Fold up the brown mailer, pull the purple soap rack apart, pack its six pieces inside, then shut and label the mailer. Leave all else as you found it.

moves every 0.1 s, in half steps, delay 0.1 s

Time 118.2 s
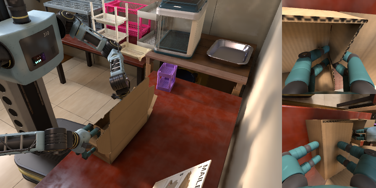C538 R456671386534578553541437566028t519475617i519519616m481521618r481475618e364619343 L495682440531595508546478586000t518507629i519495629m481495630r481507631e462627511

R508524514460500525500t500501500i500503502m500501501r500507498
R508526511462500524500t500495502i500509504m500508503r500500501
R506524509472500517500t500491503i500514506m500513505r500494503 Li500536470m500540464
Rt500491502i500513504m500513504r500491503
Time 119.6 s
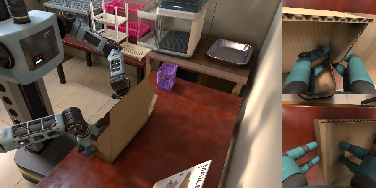C538 R457676388520593531549463579046t519469617i519531617m481532618r481470617e374622345 L495682440530595508546478586000t518508630i519496628m481496630r481508631e462627511

Rm500500499r500499500
Rm500500499
hold
R499500501m500501499 L499502501
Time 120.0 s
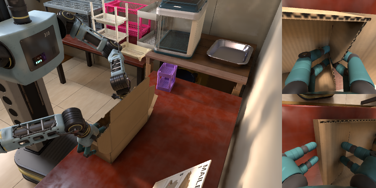C538 R457676388520593531549463579049t519467616i519532616m481533616r481467616e374622345 L495682440530595508546478586000t518508630i519496628m481496630r481508631e462627510

Ri500502500 L499508501499500499500
R499500501499498501500 L499510501497500500500
hold
Rm500502500 L499510501
R499502501500500500500
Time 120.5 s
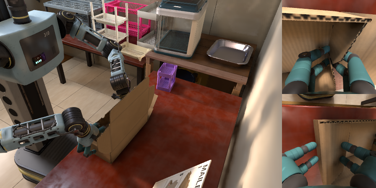C538 R457676388519593531549464579049t519467616i519532616m481532615r481467616e374622345 L495682440530595507546479586000t518508630i519496628m481496630r481508631e462627511

hold
Ri500503501
Rt500503497i500502500m500501500r500503497
R500508503491500506500t500503499i500496499m500496499r500504499
R500516503479500513500t500503499i500493498m500494498r500505499 L499508501
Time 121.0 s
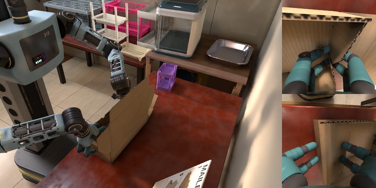C538 R457676388519593531549463579048t519469615i519533616m481532616r481469615e374622345 L495682440529595507546479586000t518508630i519496628m481496630r481508631e462627511

R500530503467502521500t500503500i500492497m500492497r500505499
R500538500463502523500t500503499
R497544494470502518500
R492544489482500510500i500499500m500499500
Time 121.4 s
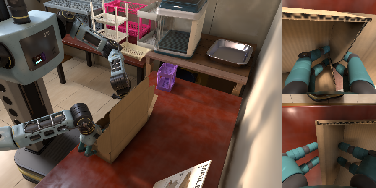C538 R456681387508599513553485584037t519472614i519526613m481525612r481473614e383625349 L495682440529595507546479586000t518508630i519496628m481496630r481508631e462627511

R489532483499500499500r500502499
R487516482517500489500t500502498i500497498m500498498r500503497 L499508501
R490502484523500486500m500497498r500503498
Rt500503498i500496497m500496498r500504498
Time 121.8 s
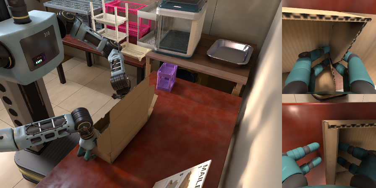C538 R455686385509598516552482583035t519474613i519525613m481525612r481475612e380625348 L495682440529595507546479586000t518508630i519496628m481496630r481508631e462627511

Rt500503498i500495497m500495497r500504497
Rt500503498i500494497m500494497r500504497
Rt500505495i500492494m500492494r500506494
R500500500500500500500t500508495i500489493m500489493r500509494 L500500500500500500500
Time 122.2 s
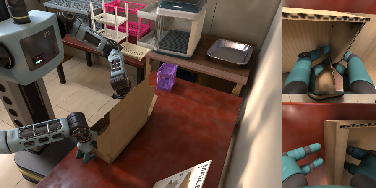C538 R454685385512597520551476582026t519478609i519520609m481520609r481481609e376624347 L495682440529595507546479586000t518508630i519496628m481496630r481508631e462627511

Rt500507496m500490494
Rt500505498i500492496m500492496r500506497
Rt500505498i500494497m500493497r500506498 Li500537468
Rt500505498i500494498m500494498r500506498
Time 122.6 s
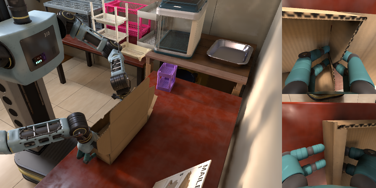C538 R454686384512597520552476582012t519485606i519512605m481512605r481487605e376625347 L495681440529595507547479586000t518508630i519496628m481496630r481508631e462627510

Rt500505498i500494498m500494498r500507498
Rt500505498i500494498m500494498r500507497
R500496503i500494497m500493497r500508497 L499502504
Rt500505498i500493496m500493496r500508496 L499506507
R500494503500500497500t500505497i500493495m500492495r500509495 L500508508500498497500
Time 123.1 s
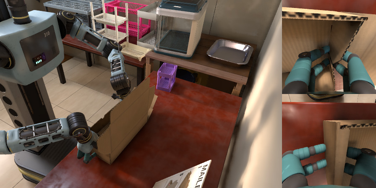C538 R454685384512597520552476582006t519488606i519510606m481509606r481489606e376624347 L495681440529595507546479586000t518508630i519496628m481496630r481508631e462627510

Ri500492494m500492494r500510494
Rt500505496m500491493r500510493
Ri500491493m500491492r500511492 L499508504500500500500
Rt500506496m500490492
Ri500490492m500490491
Rm500489491r500512491
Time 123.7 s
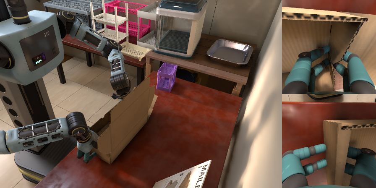C538 R454685384513597520552476582005t519489606i519509606m481509606r481489606e376624346 L495682440530595507546479586000t518508630i519496628m481496630r481508631e462627511

Rt500507495i500489491m500489490r500513490
Rm500488490
Ri500488490m500488489r500513489
Rr500514489
Rt500508495i500488489m500487488r500514488
hold
Rt500508494i500487488m500486487r500515487
hold
Rt500509493i500486487m500485485r500516486
hold
Ri500485486m500485484r500517485
Rt500509494i500486487m500485485r500516486
R501504504509500494500t500506496i500489491m500488489r500513490
R501512504516500490500t500504498i500492494m500491492r500510493
R500520503t500503499i500494495m500493493r500508494
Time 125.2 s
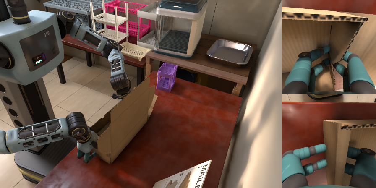C538 R455685384514597522551474582005t519488606i519509606m481509606r481489606e376624346 L495682440530595507546479586000t518508630i519496628m481496630r481508631e462627511

R499522501t500502500i500495496m500494495r500507496
R497528500500498500500t500501500i500496496m500495495r500506497
R497532500497500503500t500502500i500497498m500496498r500504500
R497530500t500501500m500496498r500502501
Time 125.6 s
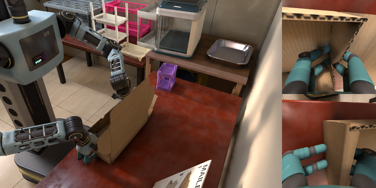C538 R455688384517595525550470581006t519489606i519511606m481511606r481490602e374625346 L495682440530595507546479586000t518508630i519496628m481496630r481508631e462627511

Rm500496498r500501503
Rm500497498
Rt500500501i500497499
Rm500497499
Ri500498499
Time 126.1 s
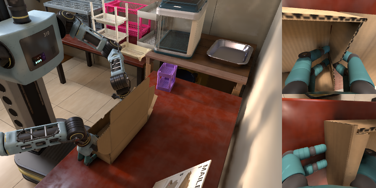C538 R455688384516596524551471581006t519489606i519511606m481511607r481489604e374625347 L495682440530595507546479586000t518508630i519496628m481496630r481508631e462627511

hold
hold
R497518500
R497522500
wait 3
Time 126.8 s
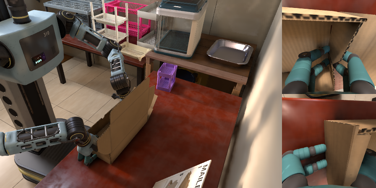C538 R455689384516596524551471581006t519488606i519511606m481511607r481489604e374625347 L495682440530595507546479586000t518508630i519496628m481496630r481508631e462627511

R497520500
hold
hold
hold
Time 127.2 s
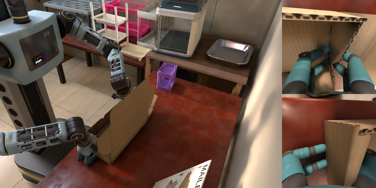C538 R455689384516596524551472581007t519488606i519511606m481511607r481489604e374625347 L495682440530595507546479586000t518508630i519496628m481496630r481508631e462627511

R497522500
R497526500
Li500537467m500540465r500457462
hold
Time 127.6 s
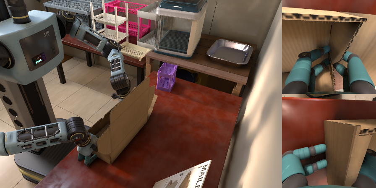C538 R455689384516596523551472581007t519488606i519511606m481511607r481489604e375626347 L495682440530595507546479586000t518508630i519496628m481496630r481508631e462627511

hold
R496514499494498506500t500504498i500493495m500493495r500507497
R497504497486498511500t500508494i500486489m500486488r500514491
R497496497479498515500t500510492i500483485m500483484r500516487
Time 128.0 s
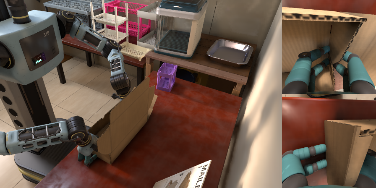C538 R455689384514597521551475582005t519489605i519510606m481510606r481490604e375626347 L495682440530595507546479586000t518508630i519496628m481496630r481508631e462627511

R497488497476500515500
R497488497472500517500m500484485r500516487
R497492497469500520500
R497498497466498523500
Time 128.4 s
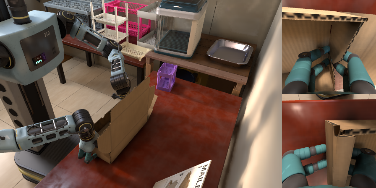C538 R454688383503600504553494585003t519490605i519509606m481509606r481490605e383626350 L495682440530595507546479586000t518508630i519496628m481496630r481508631e462627511

R497502497463498523500m500485486r500516486
R497502500462498524500
R497502500463500523500 Lt500477487i500530477m500532476r500464474
R497500500474500517500i500485487m500485488r500517483 Lt500492497i500512494m500512494r500486494
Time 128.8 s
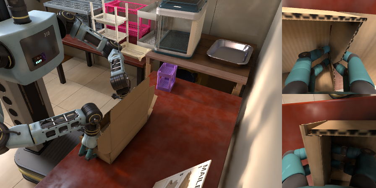C538 R453689383492599487552515584003t519490606i519509605m481508605r481490607e390627353 L495682440530595507546479586000t518508630i519496628m481496630r481508631e462627511

L500504503t500501500i500499500m500499500r500501500
R500500500t500511490i500486489m500487490r500518481 Lt500503500i500497500m500497500r500503500
R500500500496498501500 L497498503t500504499i500495500m500495500r500504499
L489470500
